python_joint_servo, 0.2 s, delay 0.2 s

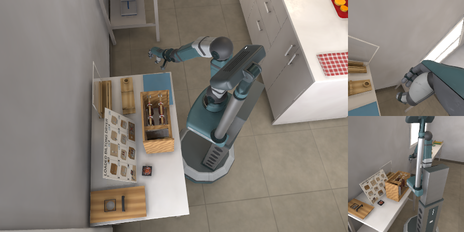R joints 9 1 142 -17 6, 514 -55 1131, 30 1 -95, 93 -23 29, 26, tips 15 26 124, 21 67 125, 4 67 125. Torso joints 736. Base. Camera -74 695 2426, 20 -35 -92, -85 -52 1
arm.servo_j([0.161, 0.019, 2.482, -0.303, 0.102])
arm.gripper.move(0.026)
arm.move_thumb(0.015, 0.026, 0.124)
arm.move_index(0.021, 0.067, 0.125)
arm.move_middle(0.004, 0.067, 0.125)
torso.move(0.736)
base.move(0.000, 0.000, 0.000)

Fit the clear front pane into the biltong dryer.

arm.servo_j([0.158, 0.021, 2.480, -0.304, 0.104])
arm.gripper.move(0.027)
arm.move_middle(0.004, 0.068, 0.125)
base.move(0.017, 0.000, -0.029)
